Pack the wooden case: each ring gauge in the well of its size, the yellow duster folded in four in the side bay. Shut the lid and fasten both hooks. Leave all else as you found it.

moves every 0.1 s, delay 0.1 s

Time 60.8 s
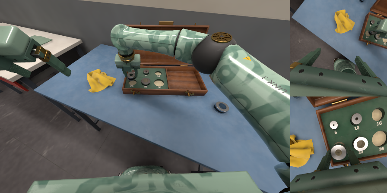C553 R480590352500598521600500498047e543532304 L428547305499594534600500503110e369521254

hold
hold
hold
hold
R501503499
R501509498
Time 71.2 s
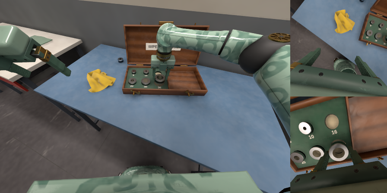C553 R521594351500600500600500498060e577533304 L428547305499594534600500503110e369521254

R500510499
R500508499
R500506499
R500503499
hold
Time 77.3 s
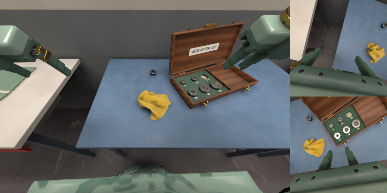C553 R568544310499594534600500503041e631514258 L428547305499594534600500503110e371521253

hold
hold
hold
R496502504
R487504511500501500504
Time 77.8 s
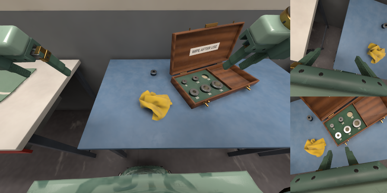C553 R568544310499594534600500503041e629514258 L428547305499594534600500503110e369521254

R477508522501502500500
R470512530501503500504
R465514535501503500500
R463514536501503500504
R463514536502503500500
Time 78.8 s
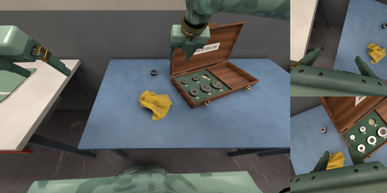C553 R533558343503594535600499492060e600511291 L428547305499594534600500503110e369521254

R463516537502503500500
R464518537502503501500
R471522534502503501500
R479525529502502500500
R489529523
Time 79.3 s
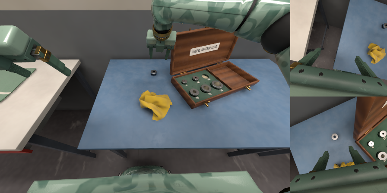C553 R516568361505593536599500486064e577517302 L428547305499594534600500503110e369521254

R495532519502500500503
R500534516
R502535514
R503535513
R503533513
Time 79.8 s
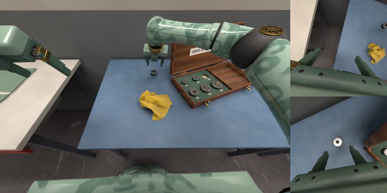C553 R514586371506593537599500486067e568529305 L428547305499594534600500503110e369521254

R503525510
R502515506
R501507503
R501503501
hold
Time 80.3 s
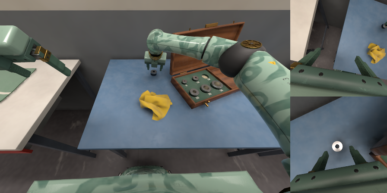C553 R514595375505593537599500486067e565537306 L428547305499594534600500503110e369521254

hold
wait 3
R500505502500500500496
R500510504500500500491
R500516507
R500519508
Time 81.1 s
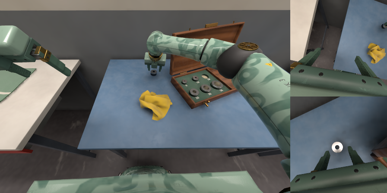C553 R514598376505593537599500486058e564538306 L428547305499594534600500503110e369521254

R500517507
R500511504
R500505502
R500501500500500500497
R501500500500500500497
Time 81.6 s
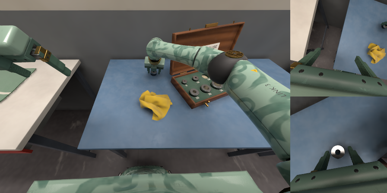C553 R514605379505593537599500486058e560543306 L428547305499594534600500503110e369521254

R501500500500500500476
hold
R500499499
hold
hold
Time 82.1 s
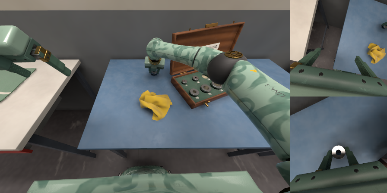C553 R514605379505593537599500486041e560543306 L428547305499594534600500503110e369521254

hold
R498493499
R495484497
R493471490
R495463482
R506468470e531474499
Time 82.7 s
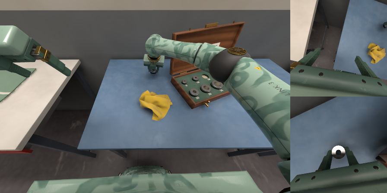C553 R513599377505593537599500486041e561540306 L428547305499594534600500503110e369521254

R518477460e545477495
R526485455e547479492
R527486455e546482488
R528487454e543484486
R530488457e542486483
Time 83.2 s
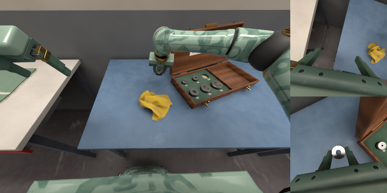C553 R521588358505592538599500486041e583529302 L428547305499594534600500503110e369521254

R537489465
R544490475
R549493490
R551496503
R551498514
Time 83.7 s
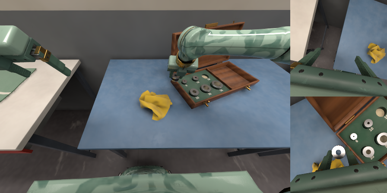C553 R542583343505593538599500486041e605525292 L428547305499594534600500503110e369521254

R550499519
R550499520
R549498520
R550499520
R550499520
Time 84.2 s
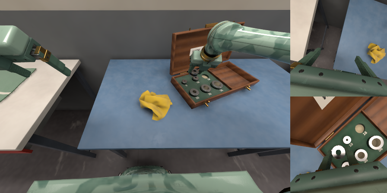C553 R568582353505593537599500486041e618529281 L428547305499594534600500503110e369521254

R548500520
R546502519
R537509515
R525517510
R512517505
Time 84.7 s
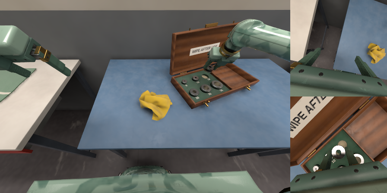C553 R592585363505593537599500486041e621533277 L428547305499594534600500503110e369521254

R504513501
R500506499
R499501499
hold
hold
R499499500
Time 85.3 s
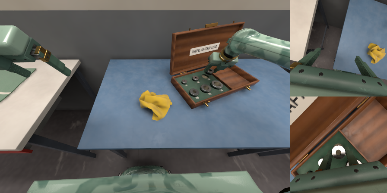C553 R595591364505593537599500486041e622536277 L428547305499594534600500503110e369521254

hold
R500499499
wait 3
R499503501
R499508502
R499512503
R499512502e497502504
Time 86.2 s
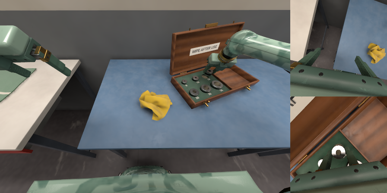C553 R595593365505593537599500486041e621537278 L428547305499594534600500503110e369521254

R499511501
R500509500
R500509499
R500507499
R500503499
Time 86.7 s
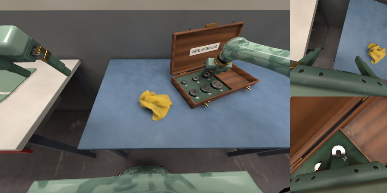C553 R595599366505593537599500486041e620539279 L428547305499594534600500503110e369521254

hold
hold
R500501499500500500510
R500501499500500500508
R500499499
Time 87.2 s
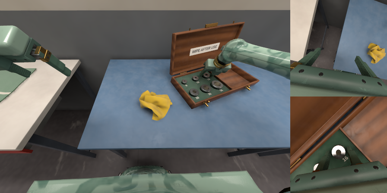C553 R595600366505593537599500486051e620539279 L428547305499594534600500503110e369521254

R500493500
R499485499500499500500
R489480495498491498500
R479480490497482497495
R469488485496473496500
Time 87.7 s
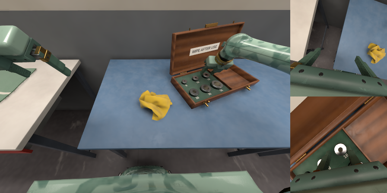C553 R592594365504593536600498494044e620537278 L428547305499594534600500503110e369521254

R463496482495468495500
R460500481494466494500
R461500481494466494495
R460500480494466495500e491497510
R461500479494466495497e489496511
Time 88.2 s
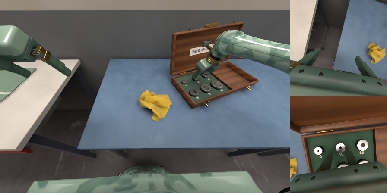C553 R573592355495596527586490551039e619536280 L428547305499594534600500503110e369521254

R462500479494466495500e487497513
R462499480494467495500
R462500480494467495500
R462499480495466494495
R463500480495466494500
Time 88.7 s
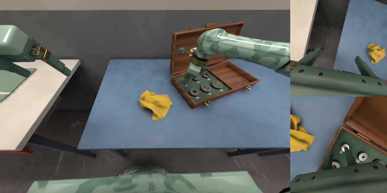C553 R552592344493599513539491592031e612535287 L428547305499594534600500503110e369521254

R463499480494467495500
R465500482494469495500
R470500484495473496497
R479500488497480497500
R488499493498488498500
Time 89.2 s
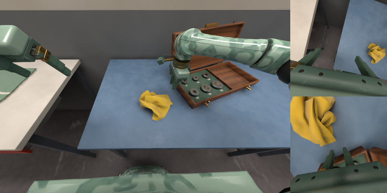C553 R535592335499600501483499599028e599535296 L428547305499594534600500503110e369521254

R494499496499494499500
hold
hold
hold
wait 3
R498507498499500500500
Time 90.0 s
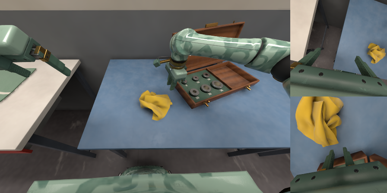C553 R533592334500600500476500597028e596534297 L428547305499594534600500503110e369521254

R496516496497500499500
R494523494497500499500
R495525494497500499500
R497524496
R499522498499500500500
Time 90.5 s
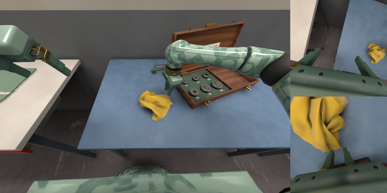C553 R530602332502600495476505597028e594539299 L428547305499594534600500503110e369521254

R500518499
R500514499
R500508500
R501504499500500500472
hold
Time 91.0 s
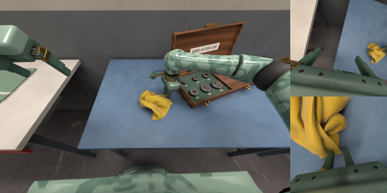C553 R530609332501600495476505597028e593544299 L428547305499594534600500503110e369521254

hold
R501504499
hold
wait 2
R503498499500503500500 L507503499499502500497
R507489499501507500500 L515507498499505501489
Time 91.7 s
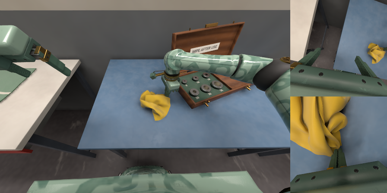C553 R530609332501600495476505597002e593544299 L428547305499594534600500503110e369521254

R513473499502513500500 L528512496498509502500
R518460498503519500500 L539517493496513502491
R524454494503524500500 L547521491495515502500
R527455489502526500500 L549523491495516502491
R527461484501526500500 L549523492496516502500
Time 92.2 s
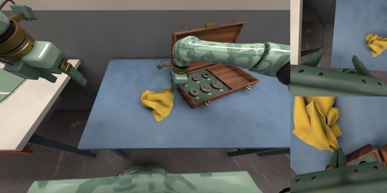C553 R538595330500600499502501600002e601534295 L443554303502596529599503485090e376520266

R524468483500524500500 L549522492496516502492
R517479486499518500500 L549522491495516502500
R511487491499511500500 L549523491495517502491e542512538
R506494495499506500500 L549524492495517502500e546517536
R502497498 L549523492496516502491
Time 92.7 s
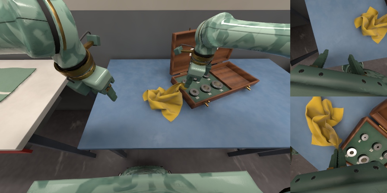C553 R548581324500600500537500593002e612524286 L469567298504598520590505457064e395521286

R501498499 L549523492496516502500
L548522492496516502491
L548523491495517502500e551522518
L548522492495516501491e551525513
L549523492496516501500e550526510
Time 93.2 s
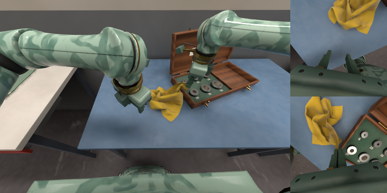C553 R549580323500600500539500592002e612523285 L494579294503599510573505432046e421530300

L548522492496516502493e549524506
L544521492496515502500e546523501
L537517494497513501500e539519498
L526512496498509500500e527515497
L516508498499505500500
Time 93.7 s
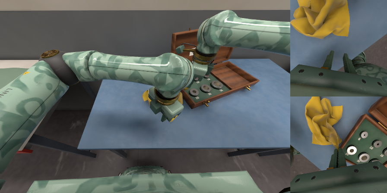C553 R549580323500600500539500592002e612523285 L517590290500600501552501415030e446541302

L507503499500503500500
L503501499500501500497
hold
hold
hold
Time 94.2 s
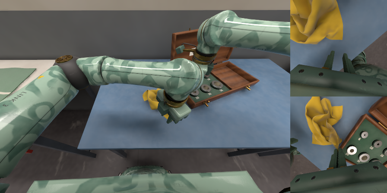C553 R549580323500600500539500592002e612523285 L522592290500600500548500412027e451544301

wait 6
L504503502501498500500
L510508506502496501500
L518515510502492502500
L524520513503489502500
L520521511503491501500
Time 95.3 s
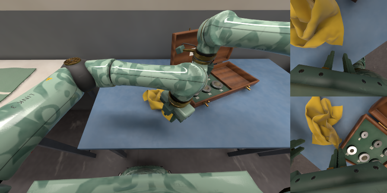C553 R549580323500600500539500592002e612523285 L528597293498600502555503416027e456545300

L513519507502494500500
L506518503e506516496
L502518501e502517496
L500516500e500514497
L500512499e499510498
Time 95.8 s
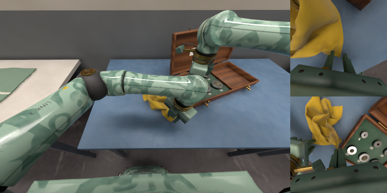C553 R549580323500600500539500592002e612523285 L533607296497600504561505421027e462552297

L500506499
hold
hold
L500500499500500500473
hold
hold
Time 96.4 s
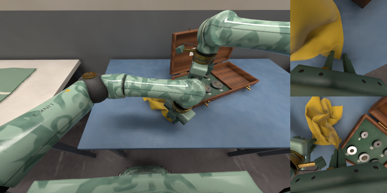C553 R549580323500600500539500592002e612523285 L533610296497600504561505421022e462554297

hold
hold
hold
hold
R498497498 L495496499501501500500
R497495497501500499500 L489489498501502501500
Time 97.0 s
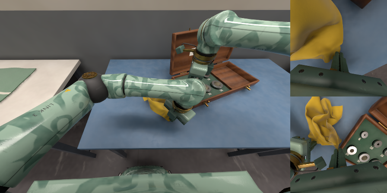C553 R549580323500600500539500592002e612523285 L533609296497600504561505421002e462554297

R494491495502499499500 L479477497502504501500
R491487494503499500500 L472468496503506501500
R489484493503499500500 L467462495504508502500
R490483493503499500500 L465460495504509503500
R490484492503499500500 L465460495504509503500e472467504
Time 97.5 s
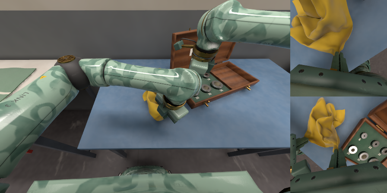C553 R545574320500600504538496592002e611520286 L520595294496599511552511416002e452544301

R490484492503499500500 L465459495504508502500e472468501
R489483492503498500500 L464459495504508502500
R489483493503498500500 L464460495504508503500
R489482492503499500500 L464460495504508503500
R488481489503499500500 L464460494504508503500e467469491
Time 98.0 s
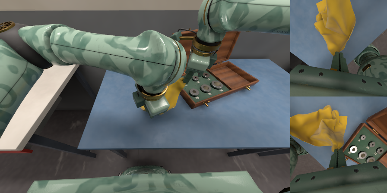C553 R540566317500599510535490593002e609514285 L501574292496598519539519410002e436526301

R487479486504498500500 L463460494504509502500
R485477483504498500500 L462461495504509502500
R484473481505498500500 L461463495504508503500
R482471478507497499500 L460463494504508503500
R480469474508496499500 L459464494504508503500
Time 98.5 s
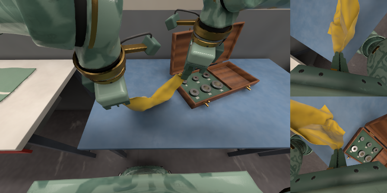C553 R532553308500598518532483593002e605504284 L481554289497596527524527407002e416511294

R479467472507496500500 L459465494504508502500
R479466471507497500500 L459466495504508502500e455482461
R479466471507497500500 L460467494504508503500e456482456
R481469473507496500500 L462469494504508503500e462485454
R484473477506497500500 L467472495503507502500e467485451
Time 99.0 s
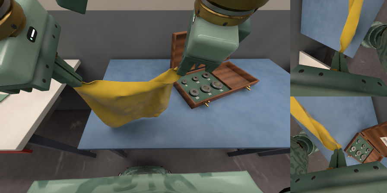C553 R522536294499595532526469591002e596488278 L460537286498594535509535407002e393501276

R489482484504498500500 L478480497502504501500e478486458
R493489490 L487488498502503501500e486491471
R497494496501499500500 L494494500e494495485
L497497500e498497493
R501499500
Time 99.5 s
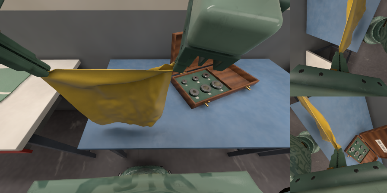C553 R517529287498593537523464590002e591480273 L451529285499593538503538407002e382496258

hold
hold
hold
hold
hold
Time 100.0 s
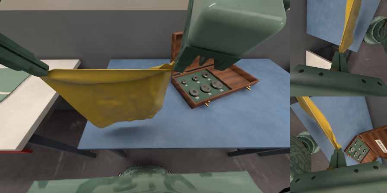C553 R517529287498593537523464590002e591480273 L451529285499593538503538407002e382496258

hold
hold
hold
hold
hold
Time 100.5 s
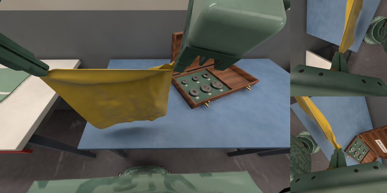C553 R517529287498593537523464590002e591480273 L451529285499593538503538407002e382496258

hold
hold
hold
hold
hold
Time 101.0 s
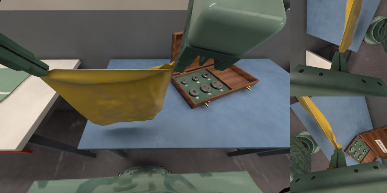C553 R517529287498593537523464590002e591480273 L451529285499593538503538407002e382496258

hold
hold
hold
hold
hold
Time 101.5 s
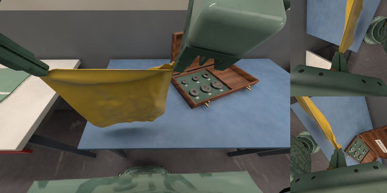C553 R517529287498593537523464590002e591480273 L451529285499593538503538407002e382496258

hold
hold
hold
hold
R500504505499500499500 L499503505499500500500
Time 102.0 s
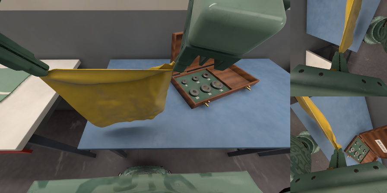C553 R517529287498593537523464590002e591480273 L451529285499593538503538407002e382496258

R500509513498500499500 L499508513498500500500
R500517525496500499500 L498517524496500500500
R501524534495500500500 L499524533495500501500
R501529540494500500500 L499528539494500500500
R501531542493500500500 L498529542493500500500
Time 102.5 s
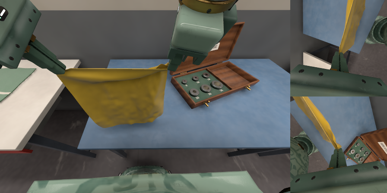C553 R517537298499595531523470593002e591486280 L451537296499595531503531405002e383501264

R500531542493500499500 L497530542493500500500
R500530542494500499500 L497530542494500500500
R500530542494501499500 L498529542495499500500
R501531544495501499500 L498530542495499501500
R501531544495500499500 L498530542495500501500
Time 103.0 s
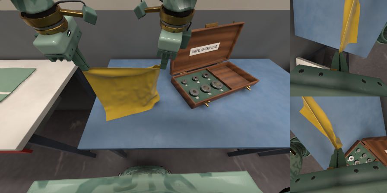C553 R516552320499598518523483596002e588501292 L450552318500598518503518402002e386513276

R501530543495500500500 L498529543495500500500
R501530543495500500500 L497529543495500500500
R502530543496500499500 L497530542496500500500
R502530542496500499500 L498530542496500500500
R501530542495500499500 L498529542495500500500
